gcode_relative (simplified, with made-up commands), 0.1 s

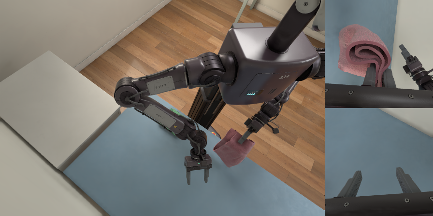R 381 -242 969, 67 -1 -74, -1 -100 0, 70. L 233 9 999, 52 -67 -53, 32 -42 85, 10. Base. Camera 516 -513 1940, -47 15 -87, 15 98 9

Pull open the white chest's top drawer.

T2 G91 G1 X7.2 Y3.5 Z2.8 A0.7 B-0.1 C-2.1 S5.0
